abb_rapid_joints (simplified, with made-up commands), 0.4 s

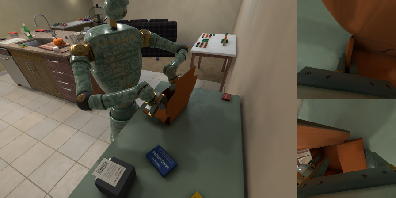R joints 68 25 -63 91 97 -86 -107, 542 -26 93, 12 50 -86, 17 -86 -47, 110. L joints 70 50 -88 122 61 -97 -62, 490 220 38, 52 10 -85, 19 -98 0, 9. Torso joints 289. Base. Camera 960 -458 638, -62 50 -60, 65 76 -5
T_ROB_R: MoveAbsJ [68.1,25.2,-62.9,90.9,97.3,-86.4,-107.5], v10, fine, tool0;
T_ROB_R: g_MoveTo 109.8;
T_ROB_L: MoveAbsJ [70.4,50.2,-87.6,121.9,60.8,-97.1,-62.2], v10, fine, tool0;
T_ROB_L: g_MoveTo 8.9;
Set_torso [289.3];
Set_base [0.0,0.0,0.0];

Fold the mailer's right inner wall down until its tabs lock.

T_ROB_R: MoveAbsJ [61.6,26.9,-59.6,100.9,82.1,-74.8,-102.1], v100, fine, tool0;
T_ROB_R: g_MoveTo 96.8;
T_ROB_L: MoveAbsJ [69.5,50.1,-88.2,120.9,58.9,-95.6,-62.8], v20, fine, tool0;
T_ROB_L: g_MoveTo 0.2;
